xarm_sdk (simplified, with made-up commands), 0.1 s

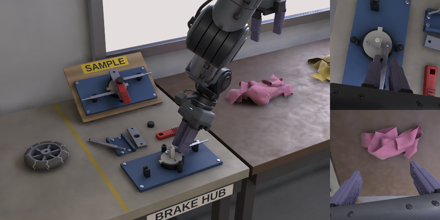R 552 -26 237, 0 0 -100, 28 -96 0, 94. L 338 358 45, -5 48 -88, 99 11 0, 20. Base. Camera -606 781 759, 80 -32 -50, -37 -93 0
right.set_servo_cartesian([552.5, -25.7, 237.1, -179.8, -0.2, 16.1])
right.set_gripper_position(850)
left.set_servo_cartesian([338.0, 358.5, 44.8, 180.0, -28.8, 96.1])
left.set_gripper_position(178)
base.move(0.0, 0.0, 0.0)

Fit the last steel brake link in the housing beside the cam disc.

left.set_servo_cartesian([341.0, 363.7, 64.3, 180.0, -28.8, 94.3])
base.move(0.0, 0.2, 0.0)
